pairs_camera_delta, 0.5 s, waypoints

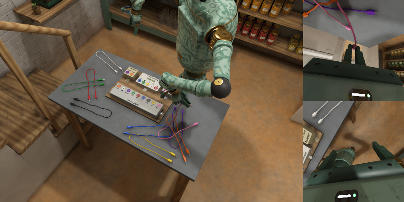R -133 -517 1594, -21 62 76, -32 -77 54, 110. L 208 18 1279, 61 60 53, 28 -78 56, 11. Base. Camera 1195, 0 -58 -81

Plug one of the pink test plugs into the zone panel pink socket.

R: position x=+0 y=+0 z=+0 | L: position x=-60 y=-28 z=-5 rotation rx=+9.9 ry=+9.8 rz=+38.1 grip=-11 | base forward=+0 left=+0 turn_left=+0.0
